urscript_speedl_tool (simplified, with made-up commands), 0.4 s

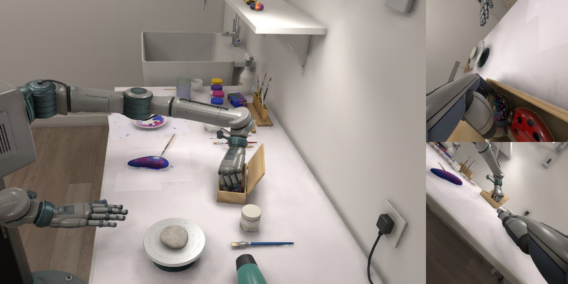R -280 758 735, 37 92 12, 87 -39 29, 26, tips 55 104 74, 26 140 93, 4 149 97, -18 141 93, -40 120 81. L 109 756 945, 28 94 -17, 53 0 85, 28, tips 12 -12 122, 15 -78 123, 7 -32 70, -8 -28 64, -17 -31 56. Camera 776, 3 52 85, 100 -6 0

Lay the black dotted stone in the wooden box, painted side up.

right: speedl(in_tool([0.000, 0.000, 0.000, 0.00, 0.00, 0.00]), a=5)
right: rq_move(184)
right: set_thumb([0.000, 0.000, 0.000])
right: set_index([0.000, 0.000, 0.000])
right: set_middle([0.000, 0.000, 0.000])
right: set_ring([0.000, 0.000, 0.000])
right: set_little([0.000, 0.000, 0.000])
left: speedl(in_tool([0.004, 0.000, 0.007, 0.00, 0.00, 0.00]), a=5)
left: rq_move(219)
left: set_thumb([0.000, 0.000, 0.000])
left: set_index([0.000, 0.000, 0.000])
left: set_middle([0.000, 0.000, 0.000])
left: set_ring([0.000, 0.000, 0.000])
left: set_little([0.000, 0.000, 0.000])
